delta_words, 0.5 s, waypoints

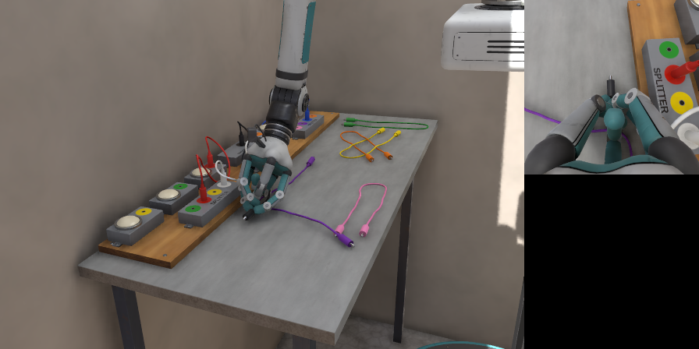R -42 445 907, -34 72 -60, -23 56 80, 20, tips 0 22 112, -6 5 129, 4 8 143, 15 -17 84, -10 -2 144. Base. Camera 473, -2 38 92, 100 5 0

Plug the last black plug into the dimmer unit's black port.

R right 8 up 93 away 45 tipaway 18 ccw 14 tipleft 6 close 2t500503496i490500489m492493493r497501509l508507494 B500500500
